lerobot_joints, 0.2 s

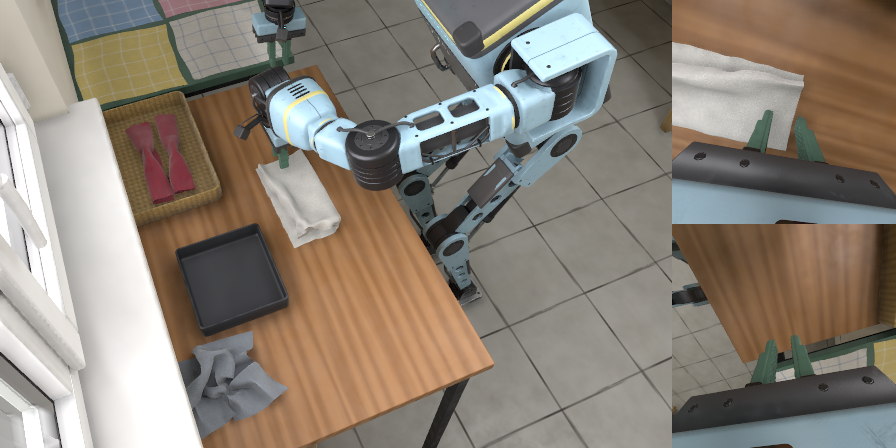R joints 104 57 -76 128 80 -94 -18, 421 -239 127, 8 0 -100, 100 -4 8, 20. L joints 109 3 -97 78 82 -83 -101, 496 -40 26, -1 4 -100, 4 -100 -4, 32. Torso joints 378. Base. Camera 745 889 1148, -22 -52 -83, -92 38 0
{"right_j1.pos": 104.5, "right_j2.pos": 57.2, "right_j3.pos": -75.9, "right_j4.pos": 128.1, "right_j5.pos": 80.4, "right_j6.pos": -94.4, "right_j7.pos": -18.4, "right_grip.pos": 19, "left_j1.pos": 109.3, "left_j2.pos": 2.7, "left_j3.pos": -97.1, "left_j4.pos": 77.8, "left_j5.pos": 81.8, "left_j6.pos": -83.2, "left_j7.pos": -101.3, "left_grip.pos": 29, "t1.pos": 377.8, "forward.pos": 0.0, "left.pos": 0.0, "turn_left.pos": 0.0}

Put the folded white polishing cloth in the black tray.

{"right_j1.pos": 104.5, "right_j2.pos": 57.2, "right_j3.pos": -75.9, "right_j4.pos": 128.1, "right_j5.pos": 80.4, "right_j6.pos": -94.4, "right_j7.pos": -18.4, "right_grip.pos": 19, "left_j1.pos": 108.9, "left_j2.pos": 2.4, "left_j3.pos": -97.3, "left_j4.pos": 77.4, "left_j5.pos": 81.5, "left_j6.pos": -82.9, "left_j7.pos": -101.3, "left_grip.pos": 29, "t1.pos": 377.8, "forward.pos": 0.0, "left.pos": 0.0, "turn_left.pos": 0.0}
